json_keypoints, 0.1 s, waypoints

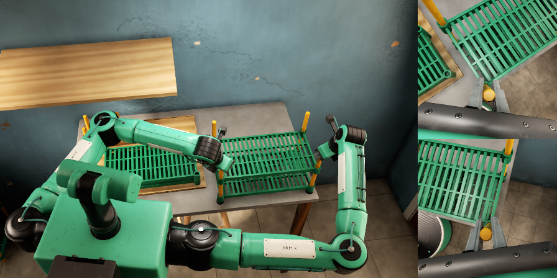R 515 -637 230, 35 26 -90, 59 -81 0, 15. L 430 -287 229, 40 -21 -89, -49 -87 -1, 15. Base. Camera -440 -330 1363, 66 7 -75, 10 -99 0
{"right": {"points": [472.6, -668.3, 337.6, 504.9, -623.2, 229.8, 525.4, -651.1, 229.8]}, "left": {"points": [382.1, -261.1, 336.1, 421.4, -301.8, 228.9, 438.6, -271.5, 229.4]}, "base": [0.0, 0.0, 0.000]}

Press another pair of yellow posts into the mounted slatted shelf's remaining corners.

{"right": {"points": [473.9, -668.7, 324.1, 509.3, -629.1, 216.1, 521.1, -645.2, 215.8]}, "left": {"points": [381.6, -260.7, 322.2, 425.2, -295.3, 215.4, 435.0, -277.9, 215.6]}, "base": [-0.4, 0.5, 0.000]}
